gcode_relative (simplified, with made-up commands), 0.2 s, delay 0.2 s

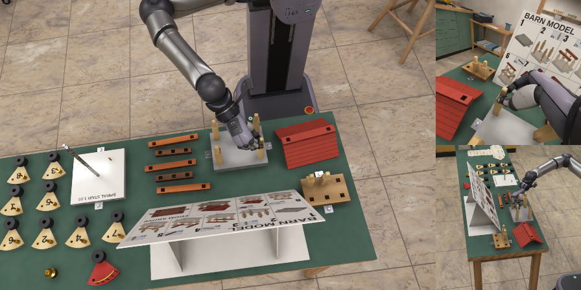R 527 -189 116, 1 53 -85, 100 3 3, 0, tips 14 30 105, 13 48 105, 6 38 52, -9 36 47. Base. Camera 930 -272 958, -44 -3 -90, 11 99 -9

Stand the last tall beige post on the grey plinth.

G91 G1 X-0.5 Y0.4 Z-5.0 A0.0 B0.0 C0.0 S0.0
